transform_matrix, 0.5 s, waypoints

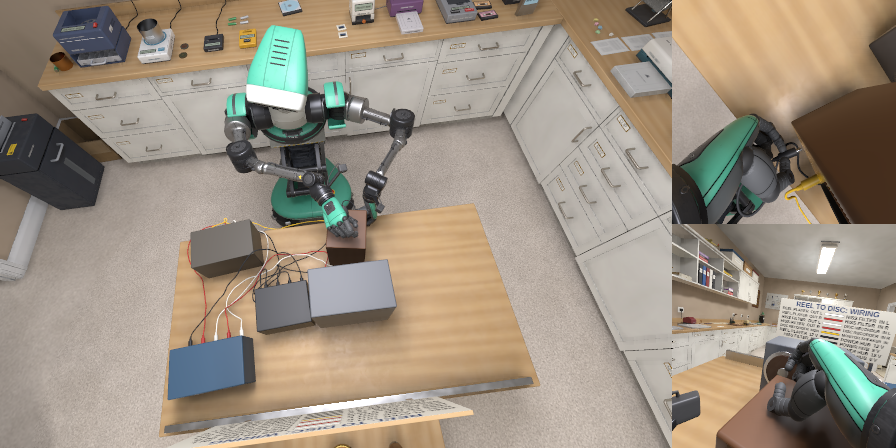R 744 211 229, 49 57 -66, 82 -4 58, 11, tips 22 29 104, 17 68 108, 6 43 74, -10 40 66, -21 39 60. L 620 219 32, 17 -77 -62, -14 -64 76, 1, tips 17 -34 106, 19 -56 108, 7 -45 63, -11 -43 55, -22 -42 50. Base. Camera 1123 149 1110, -43 0 -90, 10 99 -5
right matrix: -0.308 0.816 0.489 0.744 0.818 -0.035 0.574 0.211 0.486 0.577 -0.656 0.229; gripper: 0.011; thumb: 0.022 0.029 0.104; index: 0.017 0.068 0.108; middle: 0.006 0.043 0.074; ring: -0.010 0.040 0.066; little: -0.021 0.039 0.060
left matrix: 0.976 -0.136 0.169 0.620 0.044 -0.639 -0.768 0.219 0.213 0.757 -0.618 0.032; gripper: 0.001; thumb: 0.017 -0.034 0.106; index: 0.019 -0.056 0.108; middle: 0.007 -0.045 0.063; ring: -0.011 -0.043 0.055; little: -0.022 -0.042 0.050
base: 0.000 0.000 0.000

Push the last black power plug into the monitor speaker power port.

right matrix: -0.314 0.808 0.498 0.745 0.820 -0.034 0.571 0.216 0.479 0.588 -0.652 0.219; gripper: 0.021; thumb: 0.019 0.017 0.105; index: 0.017 0.067 0.108
left matrix: 0.976 -0.137 0.169 0.629 0.044 -0.638 -0.769 0.219 0.213 0.758 -0.617 0.032; gripper: 0.000; thumb: 0.017 -0.045 0.101; index: 0.021 -0.043 0.099
